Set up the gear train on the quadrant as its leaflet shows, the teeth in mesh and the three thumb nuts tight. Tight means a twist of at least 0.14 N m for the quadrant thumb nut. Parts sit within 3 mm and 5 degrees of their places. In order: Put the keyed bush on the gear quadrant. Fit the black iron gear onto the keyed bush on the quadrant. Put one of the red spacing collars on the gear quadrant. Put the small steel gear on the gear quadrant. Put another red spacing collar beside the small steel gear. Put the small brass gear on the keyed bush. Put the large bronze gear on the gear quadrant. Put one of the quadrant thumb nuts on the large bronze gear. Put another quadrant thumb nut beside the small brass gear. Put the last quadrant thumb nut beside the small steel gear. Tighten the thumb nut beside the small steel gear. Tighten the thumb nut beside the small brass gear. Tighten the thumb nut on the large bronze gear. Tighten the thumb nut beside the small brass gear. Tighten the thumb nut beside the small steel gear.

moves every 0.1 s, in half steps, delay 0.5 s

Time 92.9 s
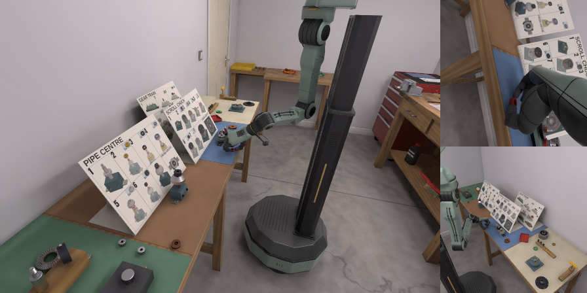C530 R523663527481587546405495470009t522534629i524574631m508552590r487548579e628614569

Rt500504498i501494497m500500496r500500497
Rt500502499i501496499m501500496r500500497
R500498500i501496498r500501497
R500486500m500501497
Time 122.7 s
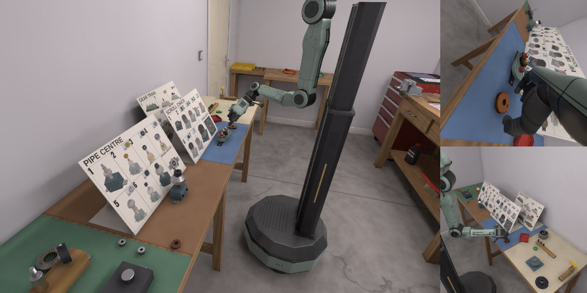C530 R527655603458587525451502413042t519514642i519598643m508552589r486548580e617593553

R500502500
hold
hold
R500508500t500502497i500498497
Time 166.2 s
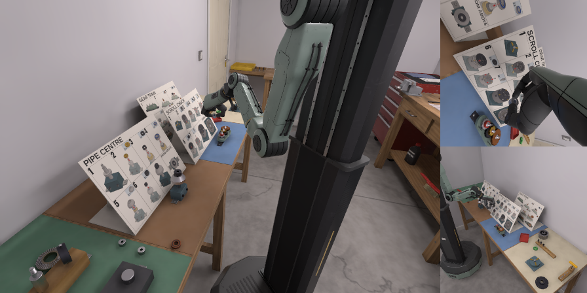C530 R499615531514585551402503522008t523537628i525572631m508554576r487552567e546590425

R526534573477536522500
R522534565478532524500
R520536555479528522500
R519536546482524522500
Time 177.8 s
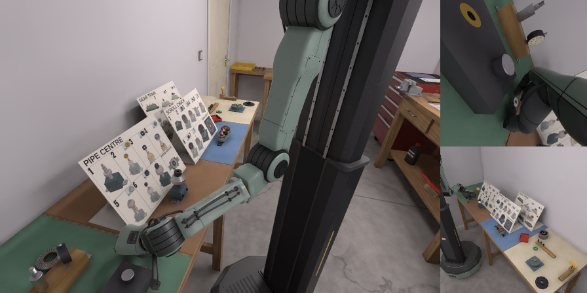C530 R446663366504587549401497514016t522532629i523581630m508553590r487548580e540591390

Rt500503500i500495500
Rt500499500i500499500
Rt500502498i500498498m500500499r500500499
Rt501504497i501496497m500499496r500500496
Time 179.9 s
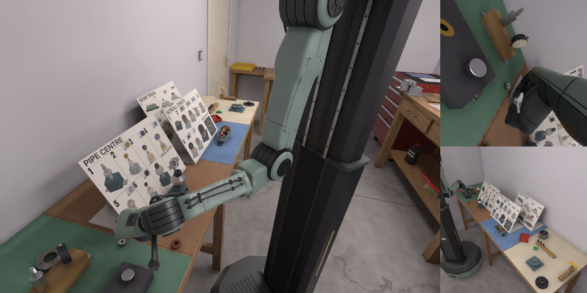C530 R447647371504588548401497514007t522537628i524572630m508553578r487550570e544592394

R522460616
R523466614t501508497
R525472608503504500500
R526476604
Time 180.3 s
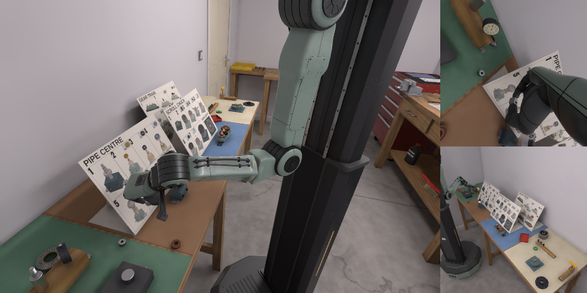C530 R450630394505588547401497516007t522537628i524572630m508554576r487552568e556593402

R523478599
R524482597504504501500
R525486595
R527488594502502501500
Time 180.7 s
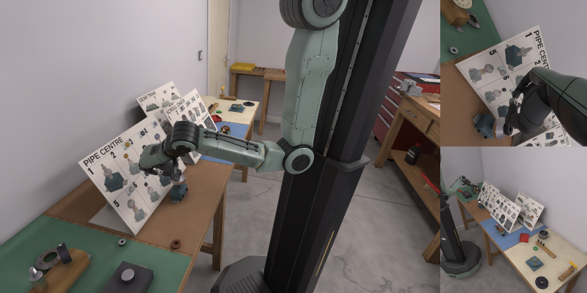C530 R455621419506588547402498517007t522537629i524572631m508554576r487552568e565592402

R527488594502502501500
R528490595503504500500
R528492595
R530494596501504498500
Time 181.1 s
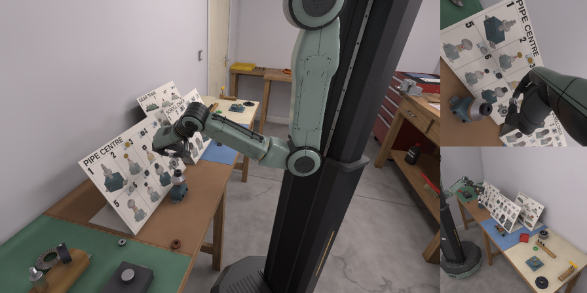C530 R460617439507588548402498520007t522537629i524572631m508554576r487552568e568592399

R532494601
R533496605502504501500
R537498607
R540502610
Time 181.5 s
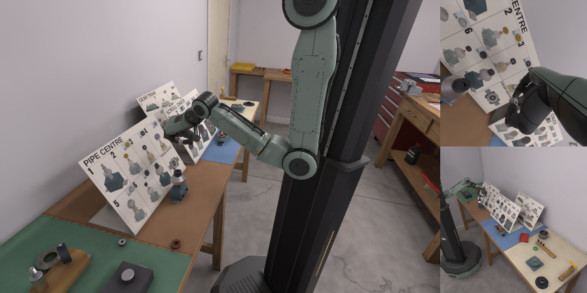C530 R467614462508587548402497521007t522537629i524572631m508554576r487552568e564592395

R544504613501504498500
R546506615
R546508612501504498500
R548514612
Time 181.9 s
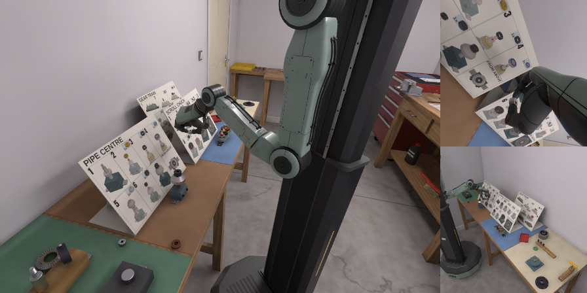C530 R474613485509588547403497524007t522537629i524572631m508554576r487552568e555593399

R548518612503504500500
R551520609502506501500
R551526606
R550534603501504498500
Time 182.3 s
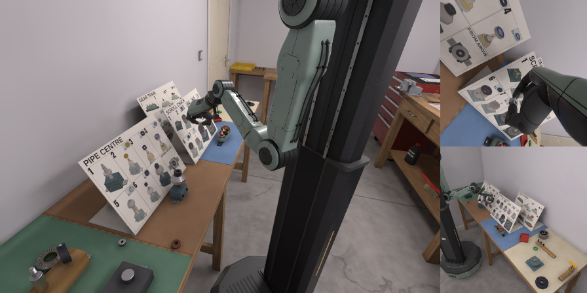C530 R483614507509588547403497525007t522537629i524572631m508554576r487552568e549593408

R551540599
R550550590
R546562579502504501500
R534568556
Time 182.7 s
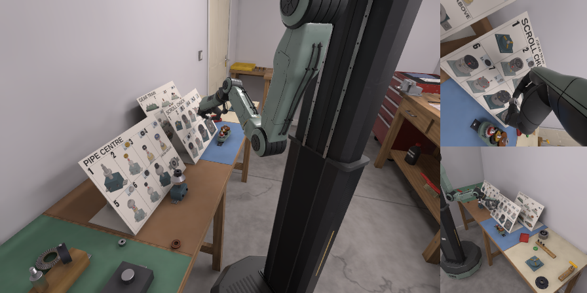C530 R495619535511588547404497528007t522537629i524572631m508554576r487552568e545589427

R519566531
R508554512
R500536503
R497522497
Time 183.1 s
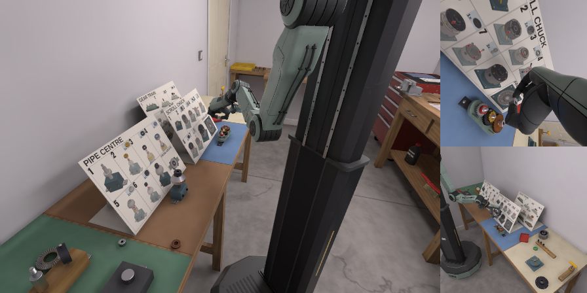C530 R507629557512588547405497530007t522537629i524572631m508554576r487552568e546584442

R497510497t500506498i501493496
R498504499t500503499i501495497
Ri501496497m500500501r500500501
Rm500500502
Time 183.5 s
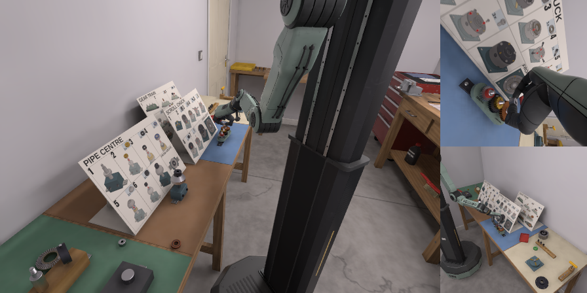C530 R511641564512588547405497531007t522537629i524572631m508554576r487552568e547582447

Rr500499502
Rm500500502
hold
hold
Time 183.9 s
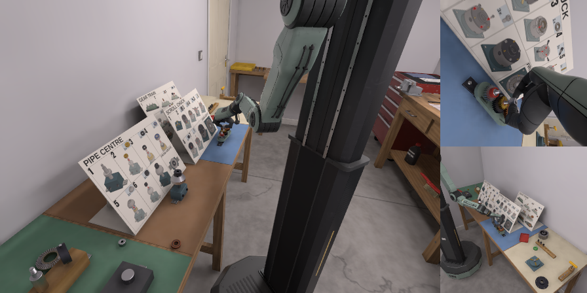C530 R511644564512587547405497531007t522537629i524572631m508554576r487552568e547582447

R501500498501500498500
R501502496507500498500
R499504494510500498500
R501506496
R500506500
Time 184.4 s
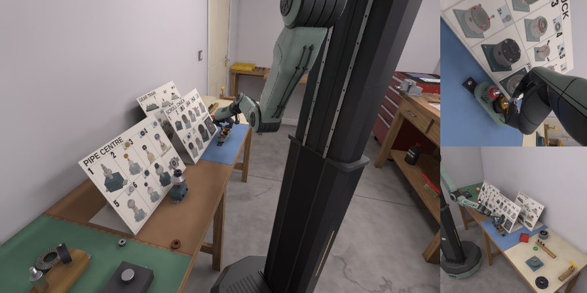C530 R511644563512587547405497531008t522536629i524572630m508554578r487551570e547582447

R500506500
R500504500
R500504500
R500504500
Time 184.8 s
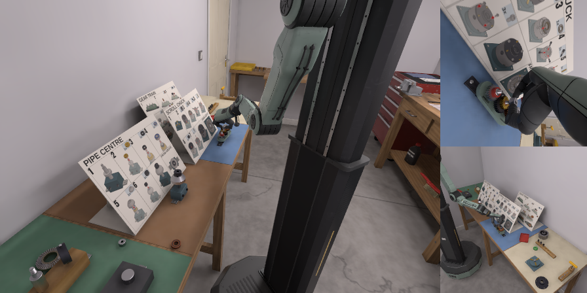C530 R511645563514585551405497531008t522536629i524572630m508554578r487551570e547583445

R501506498
R501506498
R500506500
hold
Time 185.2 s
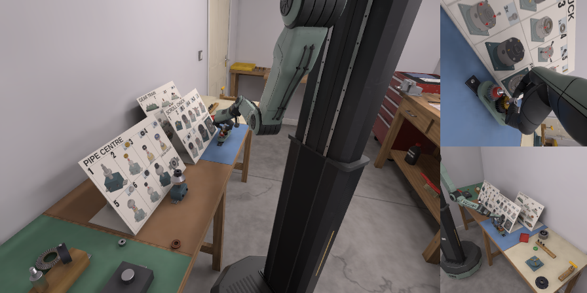C530 R511646563514585551405497531008t522536629i524572630m508554578r487551570e547583444

R500502497t501505499i501494498m500500499r500500499
Rt501503499i501495498
Rt501504499
Rt501505498i501494497m500500499
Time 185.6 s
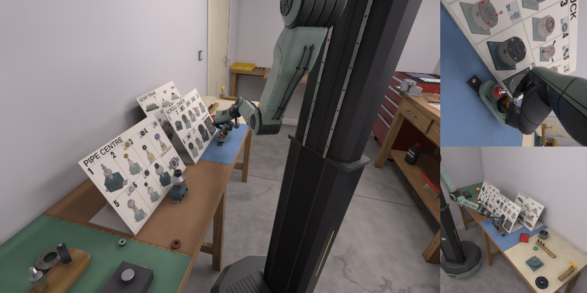C530 R511648563514585551405497531008t522536629i524572630m508554578r487551570e547583445

Rt500503499i500496499
Rt500501500i500499500m500500501
Rt500499500i500501500m500500501
hold
Rt500499500i500501500
Rt500498500i500501500
Rt501495500i500504500
Rt501492501i499509500m500499504r500499504
Rt501495500m500499507r500499506
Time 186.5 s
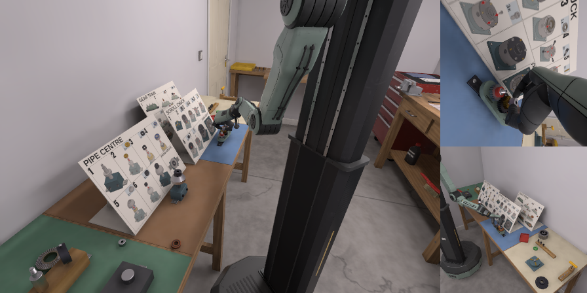C530 R511648563514585551405497531008t522536629i524573631m508554578r487551569e547583445

Rt500499500m500500507r500498508
Rt500501499m500500507r500499506
Rr500499505
Rm500499503
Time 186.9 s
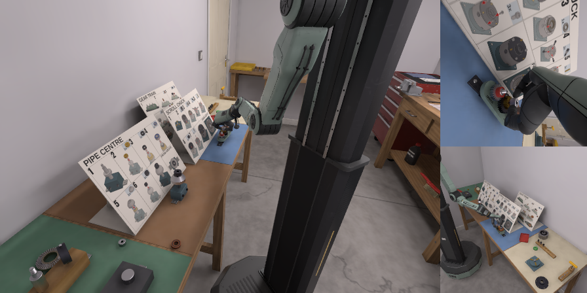C530 R511648563514585551405497531016t522531629i524577630m508554579r487550569e547583445

hold
Rm500500501
R500498500
R500494500
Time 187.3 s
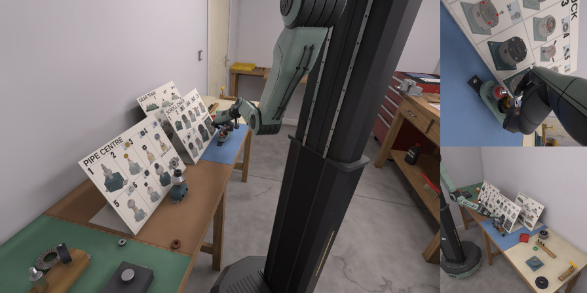C530 R511648563514585551405497531020t522529629i523583631m508553588r487548579e547583445

R501480498
R500458497
R496428489
R489406478500498500500
R483398463498496499500
R478400448498496499500
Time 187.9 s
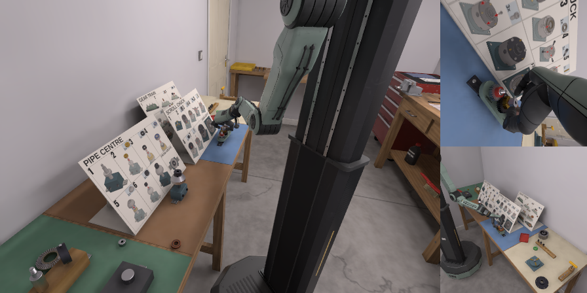C530 R511646563514585551405497531019t522529629i523583631m508553589r487548579e547583444

R472406433498496499500
R465414420498494499500
R460424410499492502500
R456434402497492500500
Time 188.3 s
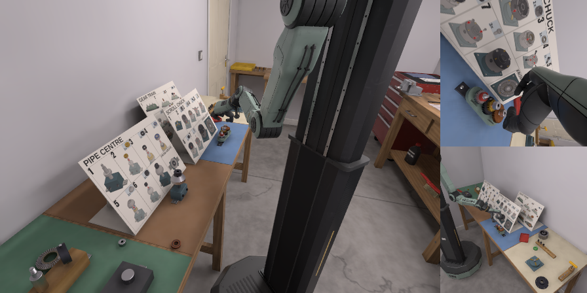C530 R509627558513585552404497529019t522529629i523583631m508553589r487548579e547585439

R454444395498492499500
R453452392497492500500
R452458388497490500500
R450464387497490500500
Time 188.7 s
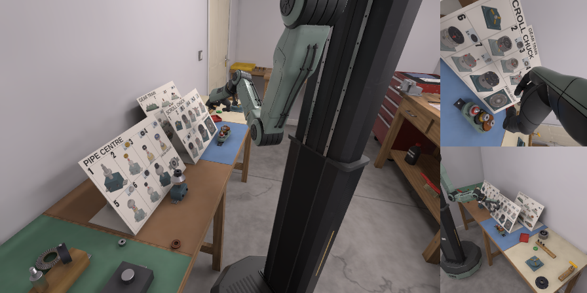C530 R501607541510585552403496525019t522529629i523583631m508553589r487548579e546588430

R450472384497490500500
R448478383497490500500
R448482383497490500500
R448486383497490500500
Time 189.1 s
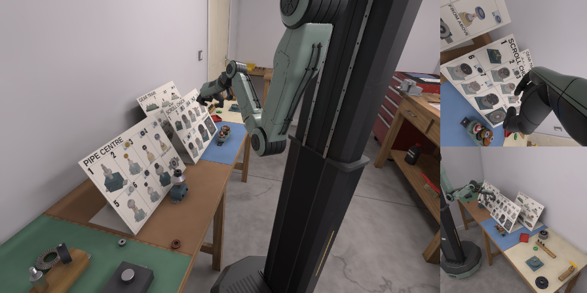C530 R492597520508585552402497520019t522529629i523583631m508553589r487548579e546591421

R450492387497490500500
R453498392497490500500
R455502397497492500500
R457504401497492500500
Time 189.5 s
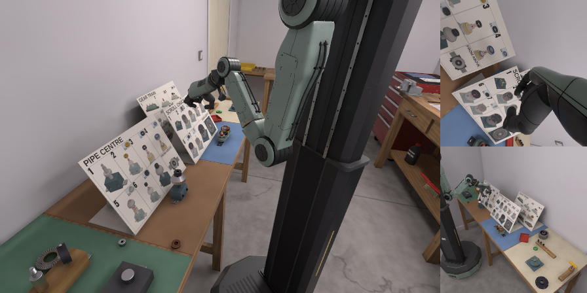C530 R480590491504585552401497512019t522529629i523583631m508553589r487548579e549593408

R457506403499490502500
R458510406499490502500
R459512405497492500500
R459516405497492500500
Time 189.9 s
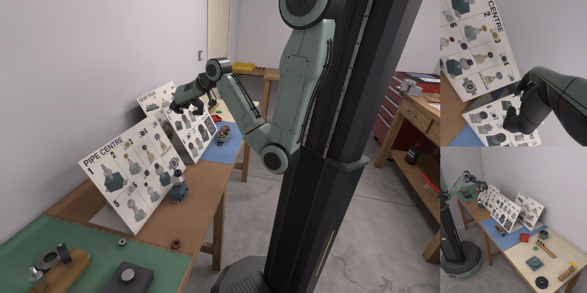C530 R469589467501585552400498506019t522529629i523583631m508553589r487548579e553593401

R458520406497492500500
R457526403497490500500
R456530399497490500500
R455534397497490500500
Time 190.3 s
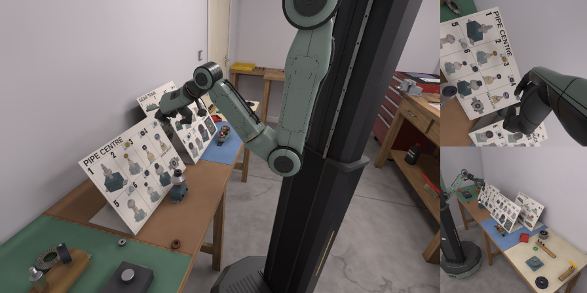C530 R460591446498586552400497500019t522529629i523583631m508553589r487548579e556593400

R453542392499490502500
R453550392499490502500
R454558395497490500500
R456566399497492500500
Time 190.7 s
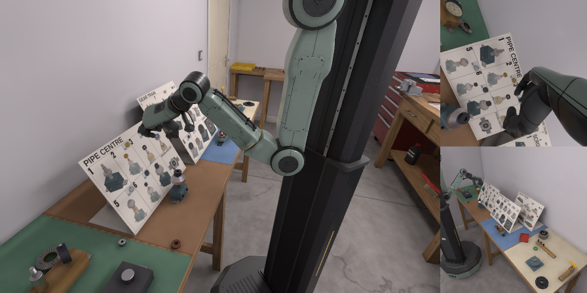C530 R451596424495586551400498494019t522529629i523583631m508553589r487548579e555593401

R459576405497492500500
R463586413497492500500
R467596424497492500500
R472604436497492500500
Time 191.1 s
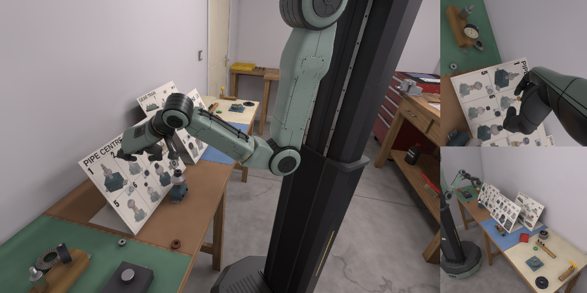C530 R440607401491586550401498487019t522529629i523583631m508553589r487548579e550593400

R478612451
R485606467496496502500
R494594482
R498572493
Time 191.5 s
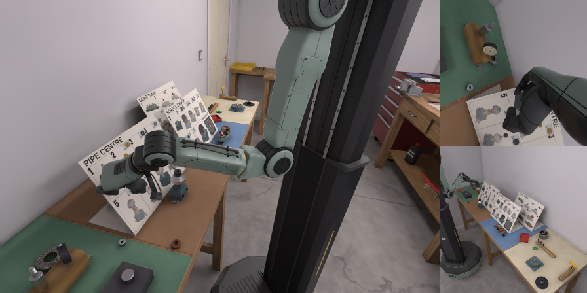C530 R432626381489586550402498482019t522529629i523583631m508553589r487548579e544592397

R498548499
R499528502
hold
R500504500
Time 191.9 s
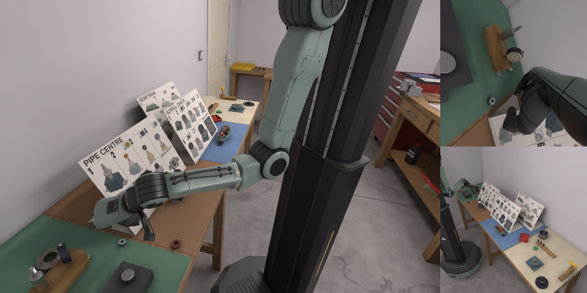C530 R429646373488586549402498480019t522529629i523583631m508553589r487548579e541592395

R500502500
hold
hold
hold
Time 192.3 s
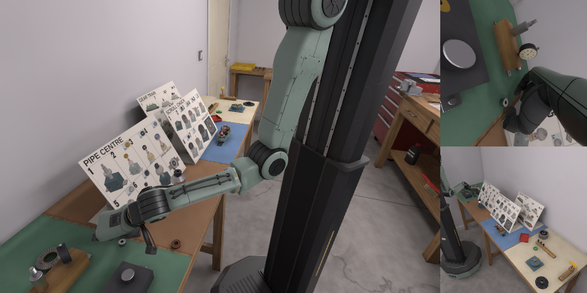C530 R428655372488587548402498480019t522529629i523583631m508553589r487548579e540592394

hold
R499506502
R500514503
R500522503
R500524500
R500520500
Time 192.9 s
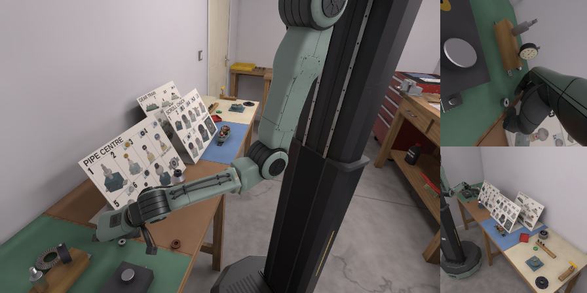C530 R428656372487587548402497479019t522529629i523583631m508553589r487548579e540592394

R500518500
R500512500
hold
R500502500
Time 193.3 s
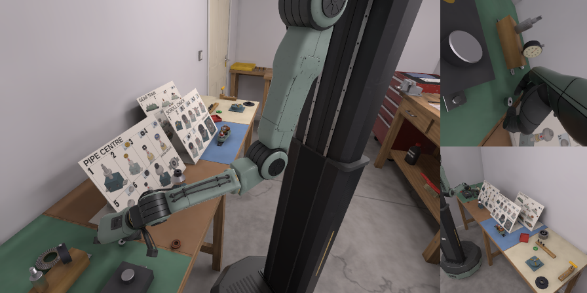C530 R428660373488587548402497480019t522529629i523583631m508553589r487548579e539592394

hold
hold
hold
Rt500504500i500496500
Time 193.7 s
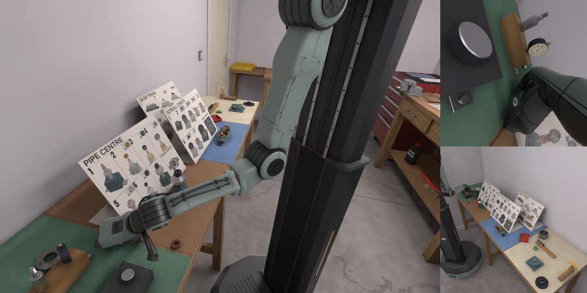C530 R428663373488587548402497479019t522529629i523583631m508553589r487548579e539592394

Rt500505500i500495500
Ri501495500
Rt500503500i501495500
Ri501495500
Rt500502500i500495500
Rt500503500i500495500
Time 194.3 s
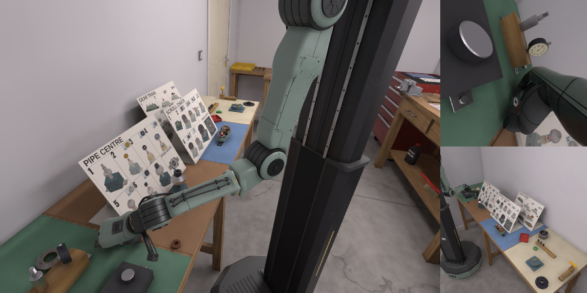C530 R428663373487587548402497479017t522531629i523581631m508553589r487548579e539592394

Rt500499500i500499500
Rt500501499i500498499m500500499r500500499
Rt500504498i501495497m500500496r500500497
Rt500507497i501493496r500500496
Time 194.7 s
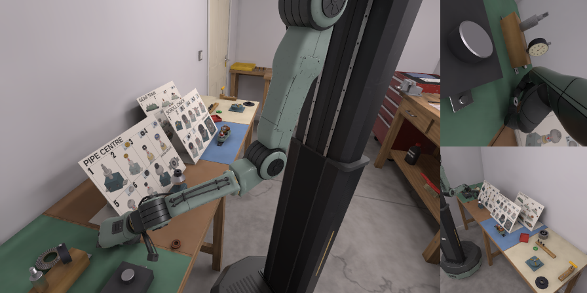C530 R428663373487587548402497479010t522535629i524574631m508553589r487548579e539592394

Rt501506497i501494497m500500496
Rt501507497i501493497m500500496r500500497
Rt501507498m500500496r500500497
Rm500500496r500500497
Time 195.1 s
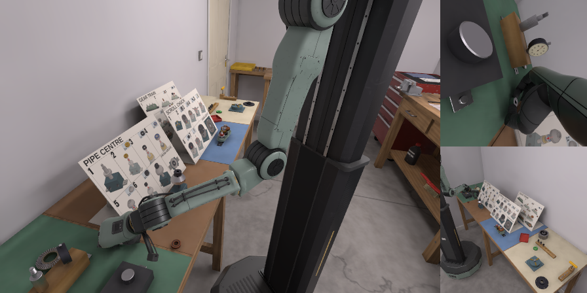C530 R428663373487587548402497479009t522535629i524573631m508553589r487548579e539592394

Rm500500496r500501497
Rr500501497
R500490500m500500497r500501497
R500474500
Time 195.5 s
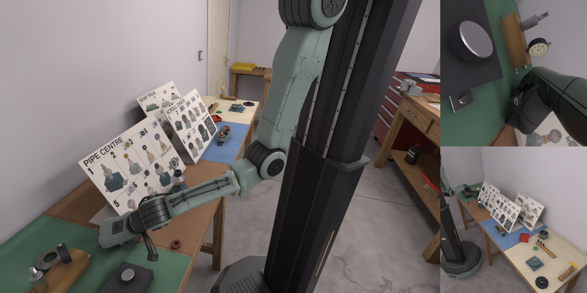C530 R428663373487587548402497479007t523537628i524572630m508553583r487548575e539592394

R503448503m500501497r500501498
R504418508
R506396518
R511384527503502500500r500502499
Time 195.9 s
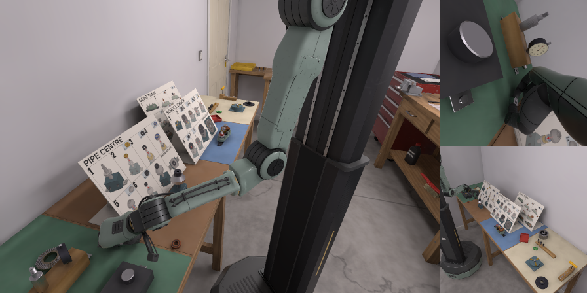C530 R428663373488587548402497479007t523537628i524572630m508553579r487549571e539592394

R518384541503504500500
R521390553
R527398566501504498500
R532404575501506498500
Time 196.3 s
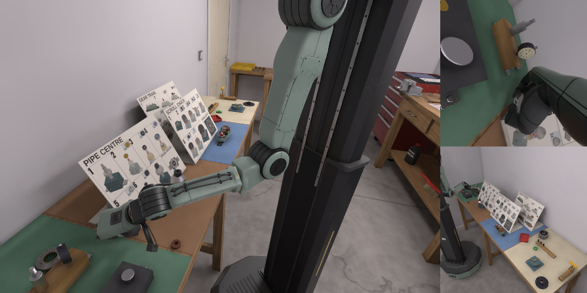C530 R429651374487587548402497479007t523537628i524572630m508554576r487550569e541592395

R537412584501506498500
R541420593501506498500
R543428599501508498500
R545436603503508500500
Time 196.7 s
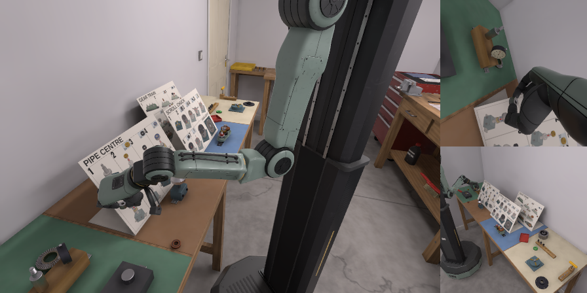C530 R433624384487587548402496481007t523537628i524572630m508554575r487552568e547593399

R545446603503508500500
R543454602
R542462601503506497500
R541468598501508498500
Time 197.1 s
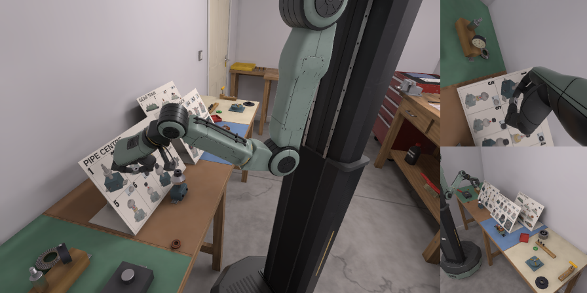C530 R442605403489587548401497484007t523537628i524572630m508554575r487552568e552593401

R539474594503508500500
R539478591503506500500
R540482590501506498500
R539486591501508498500
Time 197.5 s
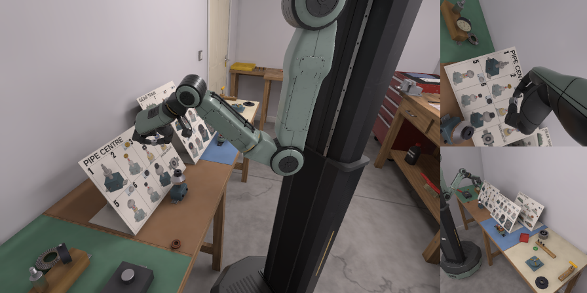C530 R450594423491587548401496488007t523537628i524572630m508554575r487552568e555593401

R538490590
R539494591503506500500
R541496595503508500500
R543498597501508498500
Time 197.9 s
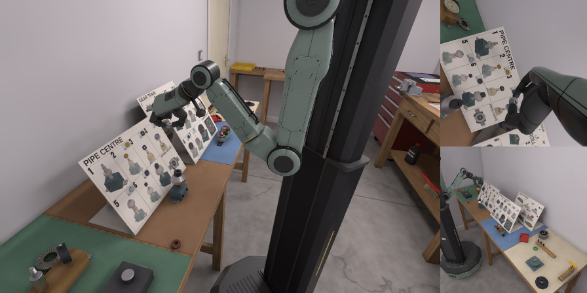C530 R461588446493587549400496492007t523537628i524572630m508554575r487552568e554593401

R544504601501506498500
R547508608501506498500
R548514612501508498500
R550520613501508498500
